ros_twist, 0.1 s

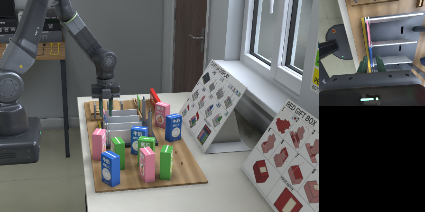R 432 68 909, 0 0 -100, 100 -1 0, 25. Base. Camera 285 -1617 1575, 20 92 -35, 98 -20 2

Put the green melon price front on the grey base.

twist: {linear: {x: 0.114, y: 0.167, z: 0.052}, angular: {x: 0.00, y: 0.00, z: 0.00}}
gripper: {position: 0.025}
cmd_vel: {linear: {x: 0.000, y: 0.000}, angular: {z: 0.00}}
